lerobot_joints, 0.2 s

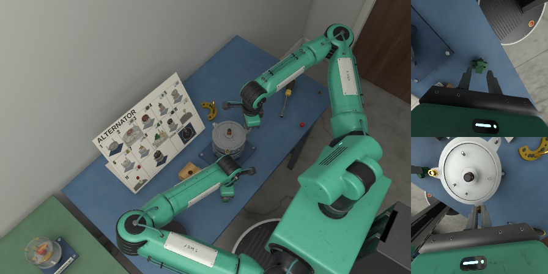R joints 112 55 -104 130 102 -85 -151, 431 -221 175, 1 0 -100, 70 -72 0, 9. L joints 98 18 -107 125 -92 75 -36, 378 9 59, 0 1 -100, -61 79 1, 36. Torso joints 584. Camera 146 429 1306, 30 -40 -87, -82 -58 -2
{"right_j1.pos": 112.2, "right_j2.pos": 55.3, "right_j3.pos": -104.2, "right_j4.pos": 130.2, "right_j5.pos": 101.7, "right_j6.pos": -85.0, "right_j7.pos": -151.5, "right_grip.pos": 8, "left_j1.pos": 97.7, "left_j2.pos": 18.0, "left_j3.pos": -106.5, "left_j4.pos": 124.8, "left_j5.pos": -92.0, "left_j6.pos": 74.9, "left_j7.pos": -36.4, "left_grip.pos": 33, "t1.pos": 584.0}

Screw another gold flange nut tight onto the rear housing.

{"right_j1.pos": 112.1, "right_j2.pos": 55.4, "right_j3.pos": -104.3, "right_j4.pos": 130.3, "right_j5.pos": 101.6, "right_j6.pos": -84.9, "right_j7.pos": -151.5, "right_grip.pos": 0, "left_j1.pos": 97.7, "left_j2.pos": 18.0, "left_j3.pos": -106.5, "left_j4.pos": 124.8, "left_j5.pos": -92.0, "left_j6.pos": 74.9, "left_j7.pos": -36.4, "left_grip.pos": 33, "t1.pos": 584.0}
